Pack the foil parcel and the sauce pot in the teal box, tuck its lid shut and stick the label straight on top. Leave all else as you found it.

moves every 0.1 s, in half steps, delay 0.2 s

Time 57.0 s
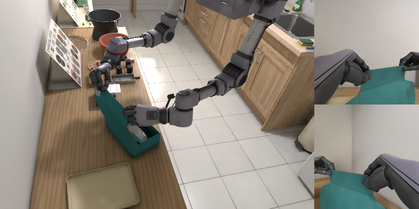C542 R461668454520554418442439445000t517542622i521556626m505551624r488542557l472539551e527646555 L489668419424554537565561545000t516457623i521444627m505448624r488457556l472460551e601646463

R523534520494498509500i498475487m500484490 L523534520493500507500m500517489
R516528515497500506500 L517528514496502504500
R510518510499500501500t505535480i498479489m500482489 L510518507497502503500t506463479i498523488
hold
R503510506501498499500
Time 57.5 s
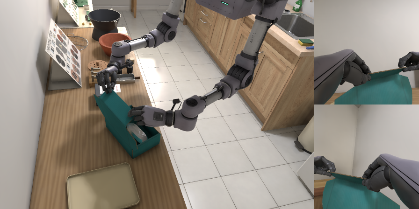C542 R467673458515550415448430450000t514540623i521551625m505554624r488543556l472540551e530647562 L494673424420550533560570540000t513459624i521448625m505446624r488457556l472460551e608647464

hold
hold
R507512510t505528487i499485493m500485492 L510512507504502496500t505471486i499517492m500515493
R513516515504498496500t502510497i500495498m500495498 L516514513t502489497i500506498m500505498
R519522521t500499500i500501500m500500501 L523522517503502494500t500501500i500499500m500501500
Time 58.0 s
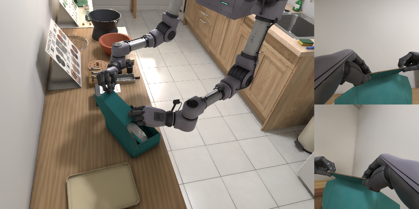C542 R467673458515549414449430451000t514540623i521551625m505554624r488543556l472540551e530647562 L494674424419549533559570539000t513459624i521448625m505445624r488457556l472460551e609647464

R520528523m500500499 L524526518m500499500
R521530521i500501500m500499499 L523528517i500498500
R520530520t500501499i500501500m500497498 L521530518t501499499m500502499
R518534518t501499499i500503500m500497498 L521534518t501500499i500497500m500502498
R518536515t502496499i501509500m500499497r500499503l500499502 L520536517t503503498i501493500m500500498r500501503l500501502
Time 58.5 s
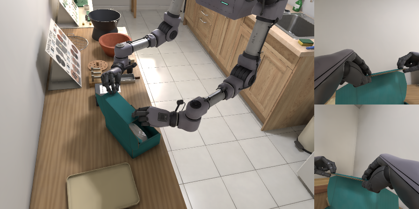C542 R471678463516550415448431450007t513536624i521553625m505562626r488543556l472540551e533648566 L499678427421550534561569540006t512464625i521447625m505439626r488457556l472460551e612648466

R517538514t504494499i501512500m500501497r500498506l500498505 L516536515t504505498i501490500m500497498r500502506l501502505
R514538514t505492499i501513500m500504497r500498507l501498506 L514536514t505508498i501488500m500494498r500503507l501502506
R509530511t503491500i501510501m500505498r500499506l500499505 L510530510t503510499i501489500m500491498r500502506l500501505
R506524508503500497500t500496501m500504499l500500503 L509520506501500499500t500506501m500492499r500501504l500501503
R503508514506502491500r500500502l500500502 L513504499507498496500t499502501l500501502
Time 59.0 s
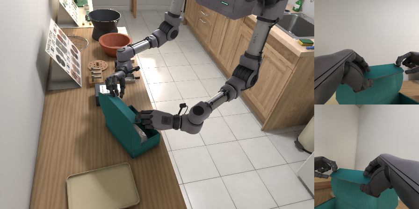C542 R475686466516550415448431449032t516523624i522568625m505573624r489540563l473538557e534648568 L504686431421550535561568540030t516475623i522433625m505427624r489460563l473462557e615648467

R497494523508504486500m500498500 L521490493513496490500t499499501m500499501
R489482534511506477500t499501500m500496500r500500501 L531478483521494484500m500503501r500500501l500500501
R480476540514508469500m500496500 L532474473527490481500m500504501
R473476538514510466500m500496500 L529474464528490480500m500504501
R465478536514512466500m500498501 L527478459530488479500m500503500
